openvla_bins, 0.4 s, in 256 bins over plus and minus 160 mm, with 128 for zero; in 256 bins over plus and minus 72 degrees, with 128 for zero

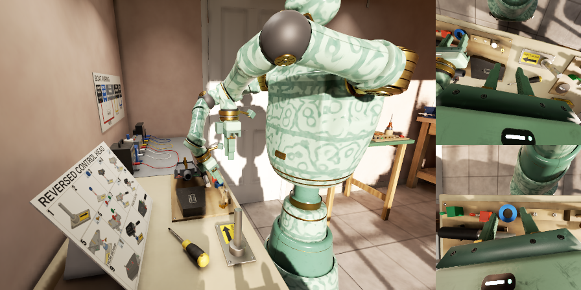R -2 150 961, 44 78 44, 44 24 -87, 48. L 39 32 732, 2 96 27, 22 26 -94, 34. Base. Camera 455, -1 -96 -28

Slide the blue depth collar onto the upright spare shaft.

128 128 128 128 128 128 110 124 182 179 128 129 128 78 128 128 128
